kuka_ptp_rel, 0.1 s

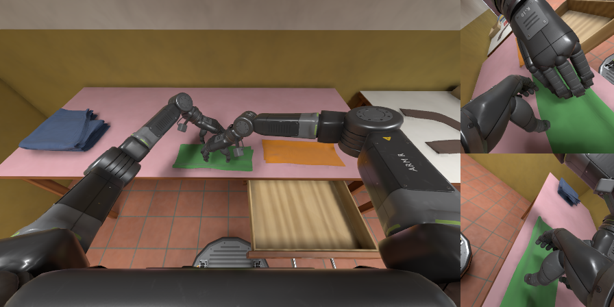R joints 83 19 -104 85 101 -38 -28, 451 56 879, -1 2 -100, 9 100 2, 73, tips 15 3 124, 21 90 125, 4 90 125, -13 91 122, -27 91 108. L joints 60 19 -52 58 84 -78 -64, 555 82 873, 0 0 -100, -1 100 0, 73, tips 15 -3 124, 21 -90 125, 4 -91 125, -13 -91 122, -27 -89 109. Torso joints 328. Base. Head 0 52. Camera 78 1 1412, 60 0 -80, 0 -100 0

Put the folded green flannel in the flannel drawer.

R: PTP_REL {A1 -0.60, A2 -1.30, A3 0.62, A4 -1.53, A5 0.57, A6 -0.88, A7 -2.06}
R: GRIP(72.4)
L: PTP_REL {A1 0.16, A2 -0.50, A3 -0.07, A4 -0.86, A5 0.11, A6 -0.22, A7 -0.39}
L: GRIP(73.2)
